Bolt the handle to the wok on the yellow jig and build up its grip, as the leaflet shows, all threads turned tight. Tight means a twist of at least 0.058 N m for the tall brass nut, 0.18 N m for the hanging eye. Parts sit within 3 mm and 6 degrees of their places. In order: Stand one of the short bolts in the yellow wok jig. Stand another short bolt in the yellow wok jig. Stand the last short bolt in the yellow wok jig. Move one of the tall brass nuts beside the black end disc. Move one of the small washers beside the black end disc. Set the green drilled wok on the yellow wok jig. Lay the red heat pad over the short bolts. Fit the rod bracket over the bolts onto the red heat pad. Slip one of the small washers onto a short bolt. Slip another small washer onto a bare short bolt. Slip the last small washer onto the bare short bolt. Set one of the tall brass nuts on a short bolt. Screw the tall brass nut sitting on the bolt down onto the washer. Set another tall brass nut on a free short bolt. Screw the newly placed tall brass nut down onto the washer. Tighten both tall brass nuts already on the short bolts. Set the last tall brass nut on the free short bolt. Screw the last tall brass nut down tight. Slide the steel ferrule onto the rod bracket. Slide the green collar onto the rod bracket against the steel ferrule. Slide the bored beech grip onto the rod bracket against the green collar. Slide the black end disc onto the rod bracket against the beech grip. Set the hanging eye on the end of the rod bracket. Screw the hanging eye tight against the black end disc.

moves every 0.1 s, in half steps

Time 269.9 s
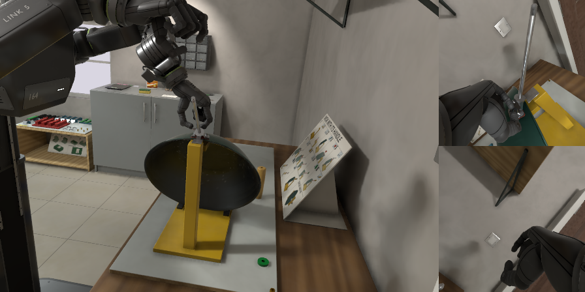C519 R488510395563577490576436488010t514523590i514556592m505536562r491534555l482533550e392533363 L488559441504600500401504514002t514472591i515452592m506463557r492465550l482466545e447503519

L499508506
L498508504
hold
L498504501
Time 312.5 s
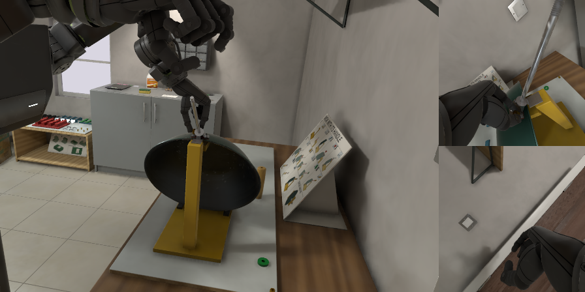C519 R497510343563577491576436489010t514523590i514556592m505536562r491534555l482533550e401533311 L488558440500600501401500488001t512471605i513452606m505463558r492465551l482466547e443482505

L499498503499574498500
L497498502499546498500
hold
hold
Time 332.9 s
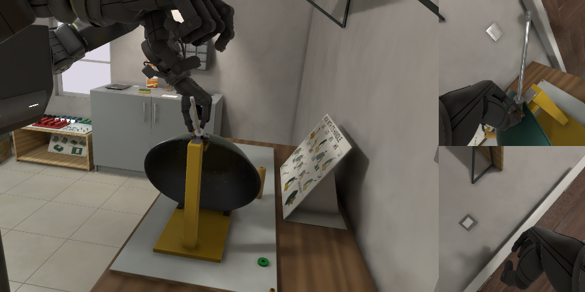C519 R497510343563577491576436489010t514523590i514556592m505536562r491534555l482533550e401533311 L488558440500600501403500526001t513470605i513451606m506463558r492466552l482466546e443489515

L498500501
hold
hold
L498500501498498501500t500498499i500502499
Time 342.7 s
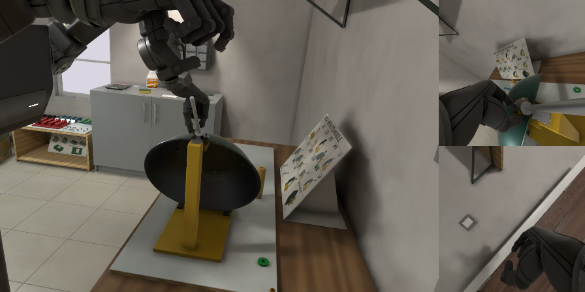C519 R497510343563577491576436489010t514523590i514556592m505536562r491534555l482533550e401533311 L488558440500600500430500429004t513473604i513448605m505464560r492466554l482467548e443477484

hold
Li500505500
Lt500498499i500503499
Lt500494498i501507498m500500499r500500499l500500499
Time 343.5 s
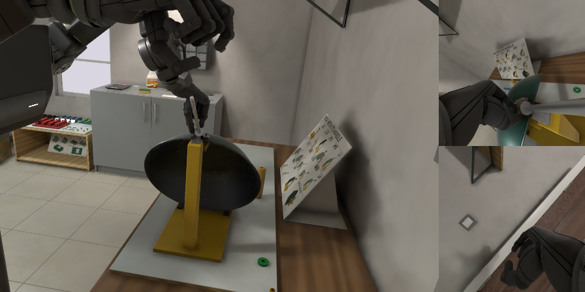C519 R497510343563577491576436489010t514523590i514556592m505536562r491534555l482533550e401533311 L488558440500600500430500429000t513470604i513452605m505463559r492466553l483467548e443477484

L499502503500544500500r500500498
L498500504500570500500m500500497r500500498l500500498e491492552
L498500504500586500500
L498500504500592500500m500500498r500500498l500500498e502522593
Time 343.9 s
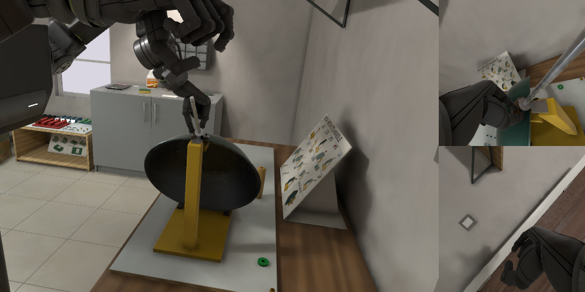C519 R497510343563577491576436489010t514523590i514556592m505536562r491534555l482533550e401533311 L488558440500600501408500462000t513469604i513452606m505463556r492466550l482467545e442476491

L497500502500592500500m500500498r500500498e514554615
L499500503497592499500e519578622
L499500503497592499500
L499500503499576498500i502512495m500499498r499499499l500499499
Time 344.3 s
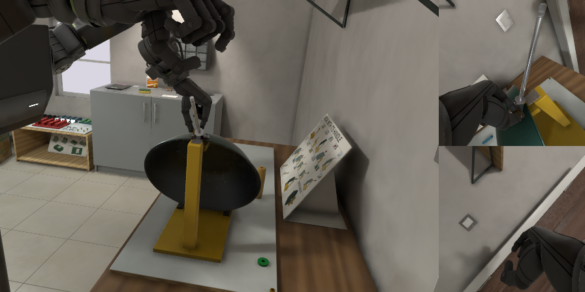C519 R497510343563577491576436489010t514523590i514556592m505536562r491534555l482533550e401533311 L488558440499600500400499508000t513469604i513452606m505463554r492466549l482467544e444485510

L499500503499548498500
hold
hold
Li502511496r500499499l500499499
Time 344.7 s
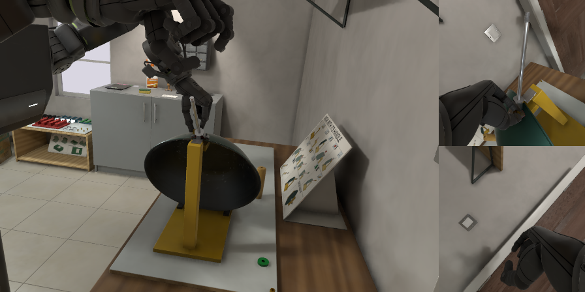C519 R497510343563577491576436489010t514523590i514556592m505536562r491534555l482533550e401533311 L488558440500600500404500529000t513470605i513452605m505462552r491465548l482466543e443488515

hold
Lt501491497i501508497
L498500501500498500500t500497499i500503499l500501500
L498500501500496500500t500501500i500499500r500501501l500501501
L498498501500494500500t500501500i500499500
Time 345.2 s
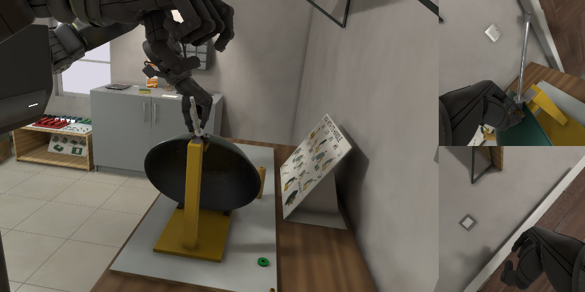C519 R497510343563577491576436489010t514523590i514556592m505536562r491534555l482533550e401533311 L488558440500600500404500528001t513471605i513451605m505462552r491465547l482466543e443488515

L497498502500488500500t500502500i500498500
L497498502500458500500t500502500
L497498502500422500500
L497498499500396500500m500500501r500500501l501500501e517468402
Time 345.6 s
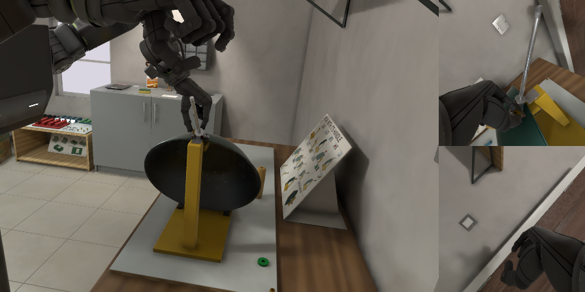C519 R497510343563577491576436489010t514523590i514556592m505536562r491534555l482533550e401533311 L488558440499600500401499514004t512473605i513449605m505462552r492465548l481466544e444487511

L497498499500384500500m500500502r500500503l500500501e502446374
L497498499502382499500i499499500m500501506r500501503l501501505e485434351
L497496502502386499500m500502506r500500502e483450362
L497494502502418496500i500499500m500501506r500502503l500500503
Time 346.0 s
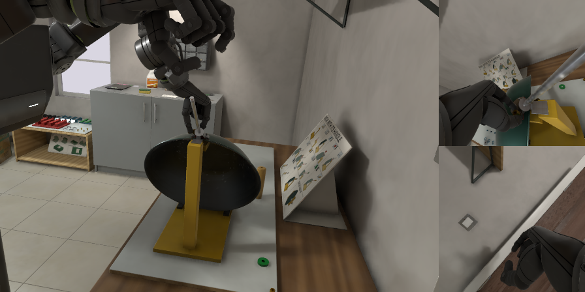C519 R497510342563577491576436489010t514523590i514556592m505536562r491534555l482533550e401533311 L488558440499600500417499444005t512473605i513448605m505463557r492466551l482467548e443478489

L497496502m500500504l500500501
Lm500499503r500501502l500500501
L499500506500496500500m500500502
Lr500499501l500500501
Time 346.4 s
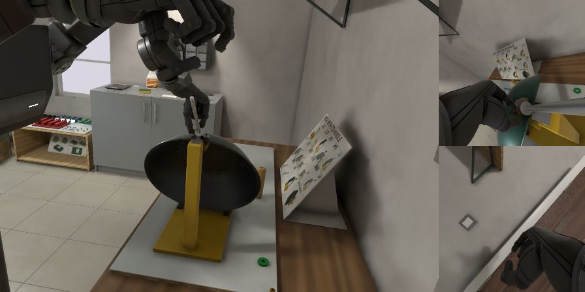C519 R497510343563577491576436489010t514523590i514556592m505536562r491534555l482533550e401533311 L488558440500600500430500429005t512473605i513448605m505463561r492467553l482467549e443477484

Lm500500501
Lt500494500i500505500r500499502
hold
Lt500494500i500506500
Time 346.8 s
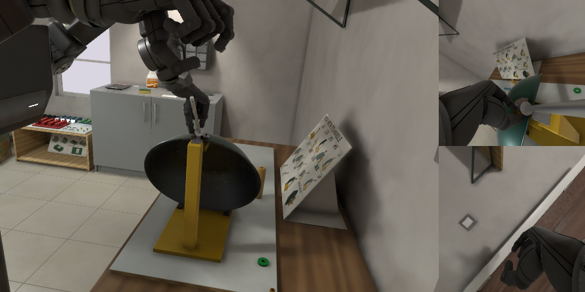C519 R497510342563577491576436489010t514523590i514556592m505536562r491534555l482533550e401533311 L488558440500600500430500429001t512471605i513450606m505463562r492466555l482467550e443477484

L498500504t500497499i500503499
Lt501493497i501508497m500500499r500500499
Lt501488495i502512495m500500497r500500497l501500498
Lt501487495i502512495
L498500501m500500497
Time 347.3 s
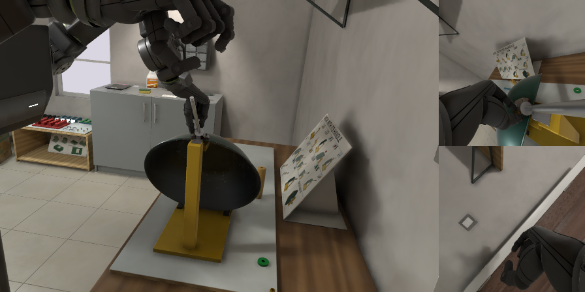C519 R497510343563577491576436489010t514523590i514556592m505536562r491534555l482533550e401533311 L488558440500600500430500429000t513470604i513452605m505463560r492466553l482467548e443477484

L498500501500516500500t501487496m500500497r500500498l500500498
L499500503500546500500r500500498
L498500504500572500500m500500497r500500498l500500498
L498500504500586500500
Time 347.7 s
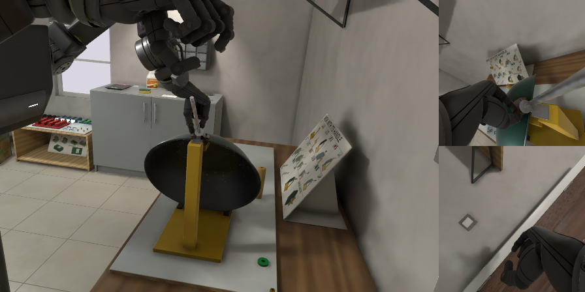C519 R497510342563577491576436489010t514523590i514556592m505536562r491534555l482533550e401533311 L488558440500600500417500444000t512470605i513452605m505463557r492466551l482467546e442476488

L498500504500590500500m500500497r500500498l500499498e503522592
L498500501500592500500e513550609
L498500501498592501500e517572619
L499500503497592499500m500499498r500499498l500499498
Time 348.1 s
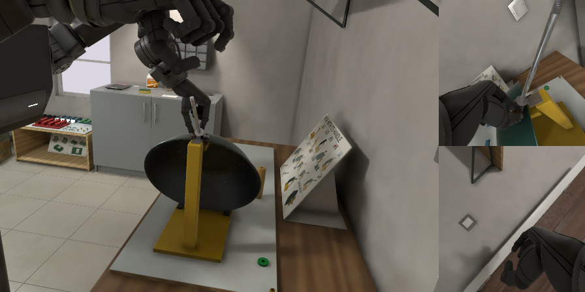C519 R497510343563577491576436489010t514523590i514556592m505536562r491534555l482533550e401533311 L488558440499600501400499495000t512469605i513452605m505463554r492466549l482466544e444482505

L501500504499576498500
L499500503499548498500
hold
L498500501r500499499
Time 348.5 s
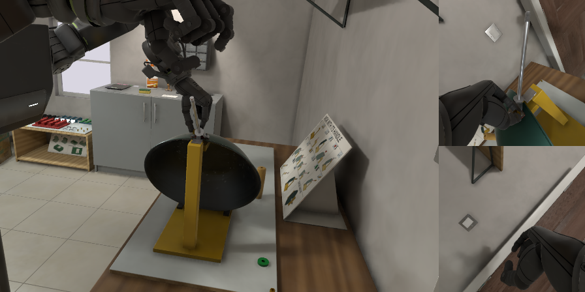C519 R497510343563577491576436489010t514523590i514556592m505536562r491534555l482533550e401533311 L488558440500600500404500529000t513469605i513452605m505462553r492466548l482465543e443488515

hold
hold
L498500501500498500500t501490497i501509497
L498498501500496500500t500497499i500503499
L498498501500494500500t500501500i500499500
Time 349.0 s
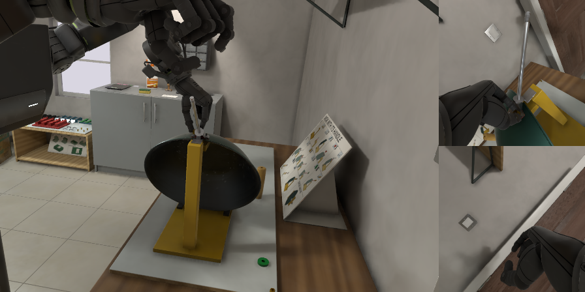C519 R497510343563577491576436489010t514523590i514556592m505536562r491534555l482533550e401533311 L488558440500600500404500528000t513470605i513452605m505462553r492465547l482465543e443488515

L498498501500488500500t500501500i500499500
L499498503500456500500t500502500i500498500
L498498501500422500500t500502500i500498500
L497498502500396500500e515468403
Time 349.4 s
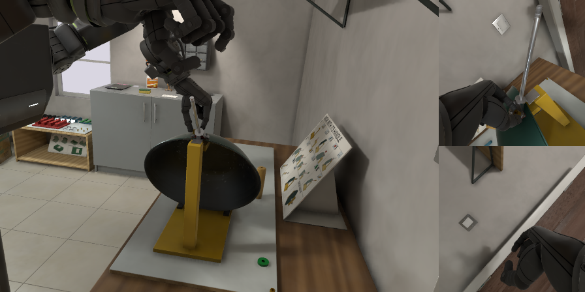C519 R497510343563577491576436489010t514523590i514556592m505536562r491534555l482533550e401533311 L488558440499600500400499507004t512472605i513449605m505462553r492465547l482465543e444487511

L496498501500384500500i499500500e502446374
L496498501502380499500m500500502r500500501l500500501e485432351
L497496499502386499500r500500502e485450361
L497496499502418496500r500500503l500500502
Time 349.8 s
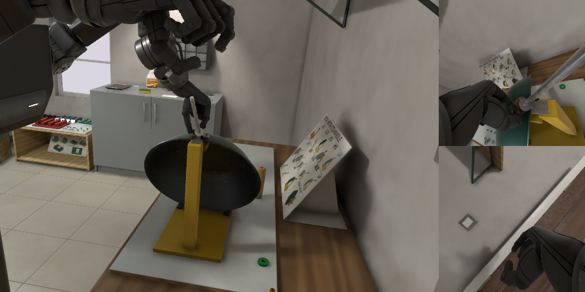C519 R497510343563577491576436489010t514523590i514556592m505536562r491534555l482533550e401533311 L488558440499600500413499450005t512473605i513449605m506462554r492465547l482465543e444478489

Li500499500m500502504r500501502l501502504
L498498504
Lm500501503r500500502
Lm500500502r500500502l500501502
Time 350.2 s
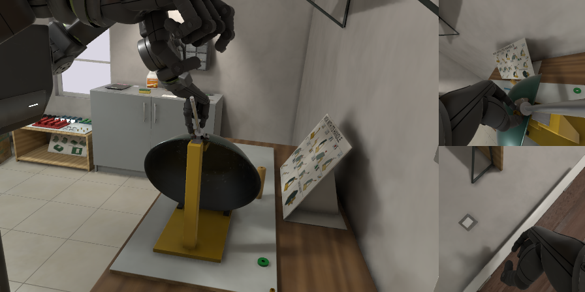C519 R497510343563577491576436489010t514523590i514556592m505536562r491534555l482533550e401533311 L488558440500600500430500429004t512473605i513448605m506464558r492466550l482467547e443477484

Lm500500502
L498500501t500494500i500505500m500499504r500501504l500500503
hold
Lt500494500i501506500
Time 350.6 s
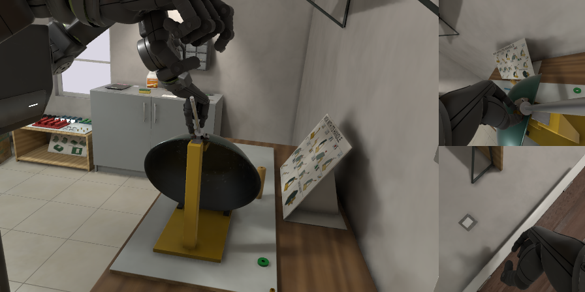C519 R497510342563577491576436489010t514523590i514556592m505536562r491534555l482533550e401533311 L488558440500600500430501429001t512470605i513450606m506463561r492466554l482467550e443477483

Lt501496499i501503499
L498500504t501492497i501508497m500500499r499500499l500500499
Lt501487495i502512495m500500497r500500497l500500498
Lt501486495i502512495l501500498
Lt501487495m500500497l501500498
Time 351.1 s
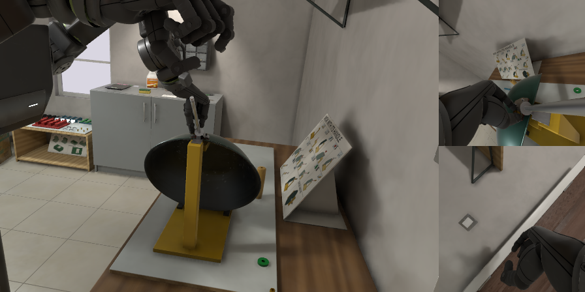C519 R497510343563577491576436489010t514523590i514556592m505536562r491534555l482533550e401533311 L488558440500600500430501429000t513469605i513452605m506463560r492466553l482467549e443477484

L498500504498516501500m500500497r500500498l501500498
L499500503498544501500r500500498l500500498
L499500503500570500500e492496553
L498500504500586500500m500500497r500500498l500500498
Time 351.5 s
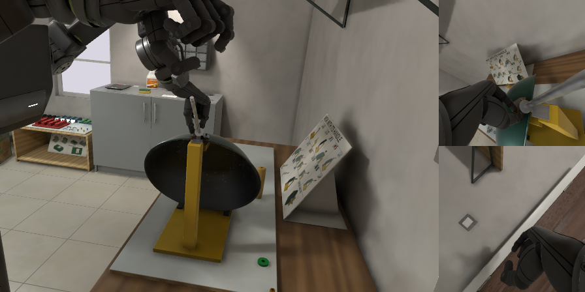C519 R497510342563577491576436489010t514523590i514556592m505536562r491534555l482533550e401533311 L488558440500600500417500444000t513469604i513452605m506463557r492467551l482467546e443476488

L497500502500592500500e503524592
L497500502500592500500e515554613
L499500503499592498500m500500498r499499498l500499498e518576620
L501500504499592498500
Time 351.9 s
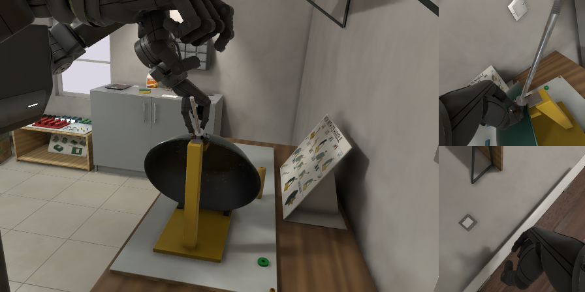C519 R497510343563577491576436489010t514523590i514556592m505536562r491534555l482533550e401533311 L488558440499600501400500495000t513469604i513451605m506463554r492466549l482467545e444483505

L501498504499576498500
L499498503499546498500
hold
Lr500499499l500499499
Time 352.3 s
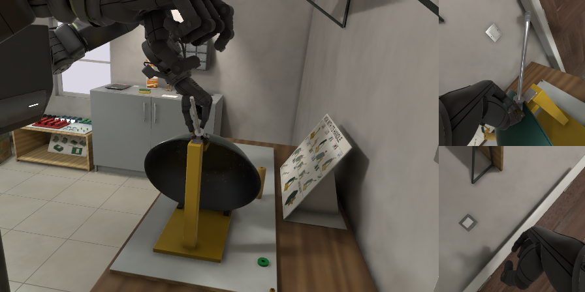C519 R497510343563577491576436489010t514523590i514556592m505536562r491534555l482533550e401533311 L488558440501600500404501528000t513469604i514452605m506463553r491466548l482466543e443489515

L498500501
hold
Lt500490497i501509497r500499500
Lt500497499i500503499r500500501
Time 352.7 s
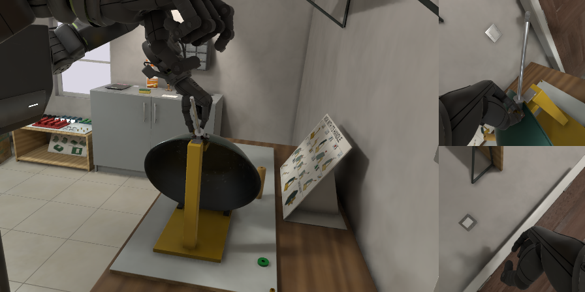C519 R497510343563577491576436489010t514523590i514556592m505536562r491534555l482533550e401533311 L488558440501600500404500528000t513469605i513451605m506463553r492465547l482465543e443489515

L498498501500498500500t500501500i500499500
L498498501500496500500t500501500i500499500r500501500
L498498501500488500500t500502500i500498500
L498498501498456501500
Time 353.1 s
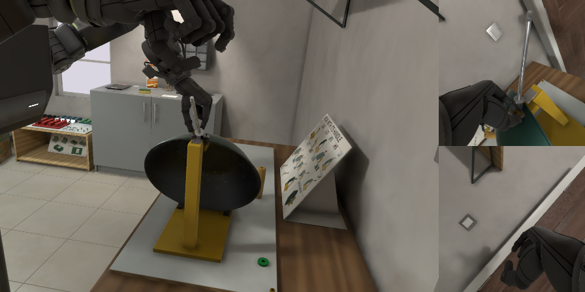C519 R497510343563577491576436489010t514523590i514556592m505536562r491534555l482533550e401533311 L488558440500600500403500524003t513472605i513450605m506463553r492465547l482465543e443488515

L498498501498420501500
L497498502500396500500e517466402
L496498501502386499500t500501500m500500502r500500501l500500501e502444374
L496498501502382499500e485432351
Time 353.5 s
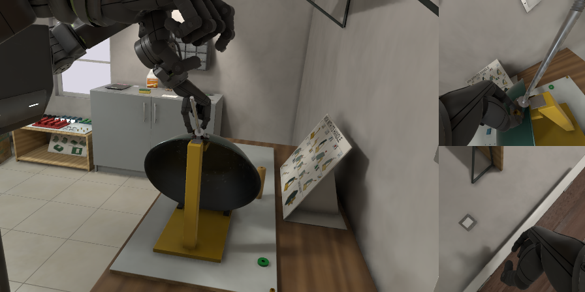C519 R497510343563577491576436489010t514523590i514556592m505536562r491534555l482533550e401533311 L488558440499600500406499467004t513473605i513449605m506463554r492466548l482465543e445483502

L497496499502386499500e485450361
L498494501502418499500m500501502r500500502l501502502
L498496501502456499500m500501504r500502503l500501503
hold
